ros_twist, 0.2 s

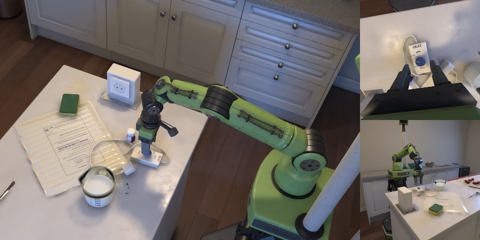R 527 26 85, -1 0 -100, -5 100 0, 52. Camera 206 953 1368, 15 -64 -75, -93 -35 11

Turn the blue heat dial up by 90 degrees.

twist: {linear: {x: 0.005, y: 0.005, z: -0.083}, angular: {x: 0.00, y: 0.00, z: 0.00}}
gripper: {position: 0.052}
